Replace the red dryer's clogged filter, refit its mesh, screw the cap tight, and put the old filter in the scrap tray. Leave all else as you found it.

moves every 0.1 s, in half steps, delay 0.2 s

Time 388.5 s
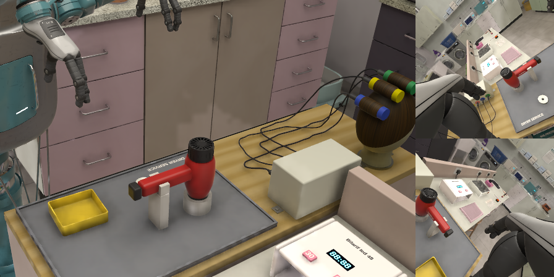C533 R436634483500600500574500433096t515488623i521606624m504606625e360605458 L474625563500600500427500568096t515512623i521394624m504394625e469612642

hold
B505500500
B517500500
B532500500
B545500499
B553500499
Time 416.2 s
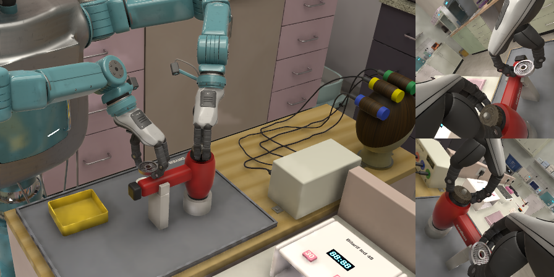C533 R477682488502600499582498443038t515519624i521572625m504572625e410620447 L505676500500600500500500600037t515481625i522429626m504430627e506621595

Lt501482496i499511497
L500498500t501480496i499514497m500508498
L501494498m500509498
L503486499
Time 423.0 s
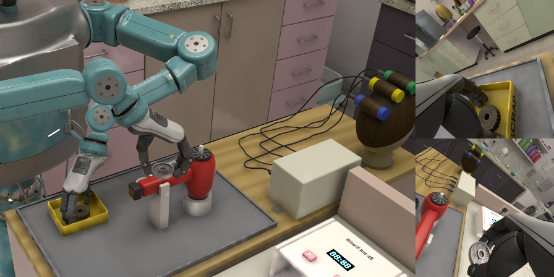C533 R487660457500600500599500513038t516520625i521573626m505573625e394621432 L437714486500600500526500596064t515493624i521414625m504415625e501640548

L513452501t500487499i500508500m500505500
L533452503500496500500t500502500i500500501m500500501
L560462512500494500500i500497500m500500501
L584478527500494500500t500508501i500497500
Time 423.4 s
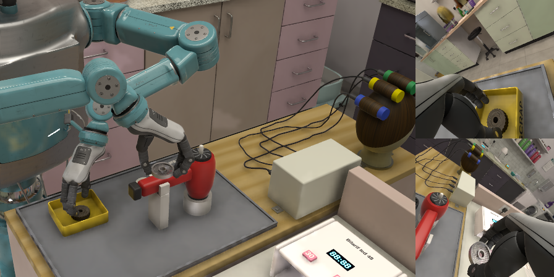C533 R486660456500600500599500513038t516519625i521572625m505572625e394621432 L439705486500600500526500597044t515480624i521422625m504419625e502631551

L593492542502492501500
L590502555500492500500m500500499e520484602
L580510568500492500500
L566516580500492500500
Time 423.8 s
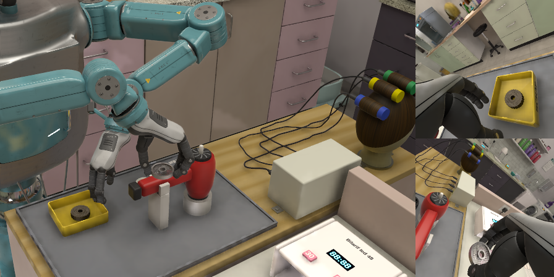C533 R487660457500600500599500513038t515519624i521572625m505572625e394621432 L456701493500600500521500598054t515487625i521419625m504419626e508626571

L551520585502492501500
L533522581503494499500
L520524565501496498500e487530581
L510526539500496500500e491532553
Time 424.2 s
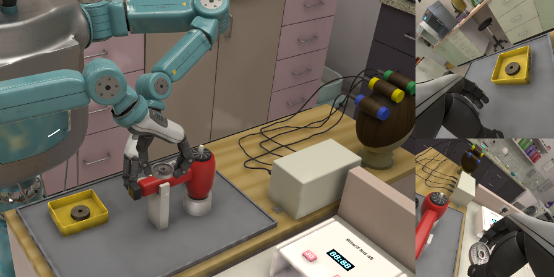C533 R487660457500600500599500513038t515519624i521572625m505572625e394621432 L469705510499600500515500599054t515488625i521419625m504419625e507629595

L503520519
L501510507
hold
hold
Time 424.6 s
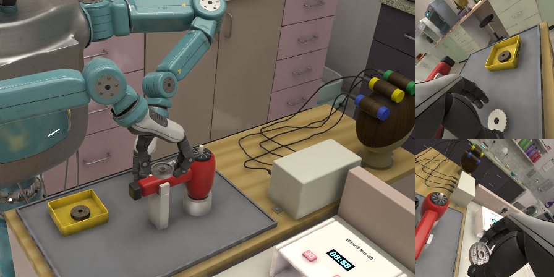C533 R487660457500600500599500513038t515519624i521572625m505572625e394621432 L471709518500600499513501599054t515488625i521419625m504419625e506633602

hold
L500514496
L500526496
L501530498
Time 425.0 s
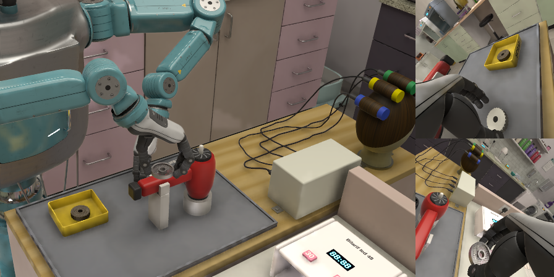C533 R487660457500600500599500513038t515519624i521572625m505572625e394621432 L471710518500600500513500599054t515488625i521419625m504419625e506634601

L501528498
L498518499
hold
hold
